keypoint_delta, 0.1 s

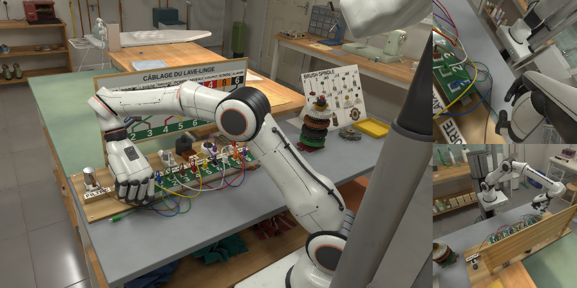R -220 658 754, -22 98 -2, 79 17 -59, 12, tips 24 43 155, 25 91 156, 9 62 105, -14 57 94, -30 55 85. Base. Camera 727, 3 51 86, 100 -6 0

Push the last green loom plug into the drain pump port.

R483528486471487487456487484t500500500i500501500m500500500r500500500l500500500 B500500500
